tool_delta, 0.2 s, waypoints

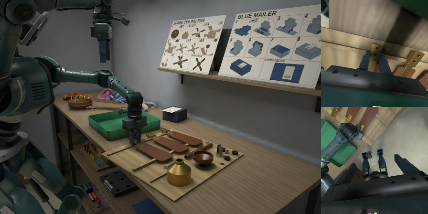R -210 54 891, 0 100 0, 10 0 -99, 110. L -116 448 1009, 1 100 -1, 72 0 70, 25. Base. Camera 477, 0 26 96, 100 -1 0

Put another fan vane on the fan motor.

R500500500 L500500472500500500475 B500500500
